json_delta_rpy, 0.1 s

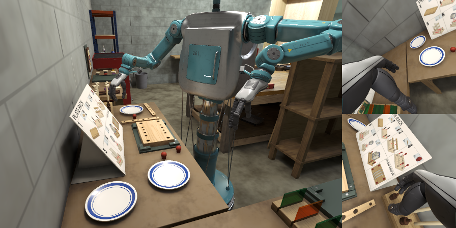R 431 -341 159, 0 0 -100, 100 4 0, 38, tips 15 19 124, 24 72 125, 6 72 125. L 402 370 243, 0 0 -100, -100 0 0, 96, tips 15 12 123, 21 -106 124, 4 -106 125. Base. Camera 1000 613 516, -67 -63 -39, -69 72 1

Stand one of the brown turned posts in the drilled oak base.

{"right": {"position": {"x": 6.5, "y": -3.2, "z": -4.3}, "rotation": {"roll": 0.0, "pitch": 0.1, "yaw": 0.3}, "middle": {"middle_x": 0.0, "middle_y": 1.4, "middle_z": 0.5}}}
